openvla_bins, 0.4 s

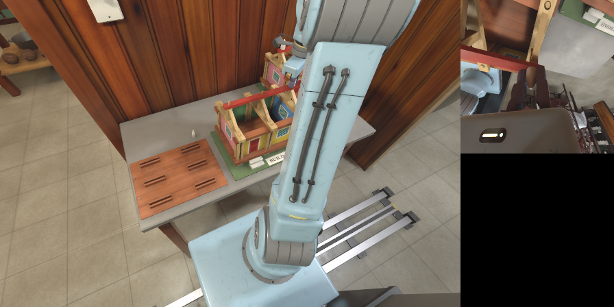R 203 -231 641, -1 58 82, 58 -66 47, 16. Base. Camera 611, 0 -58 -81

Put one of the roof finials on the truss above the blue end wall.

128 128 128 128 129 127 109 128 128 128
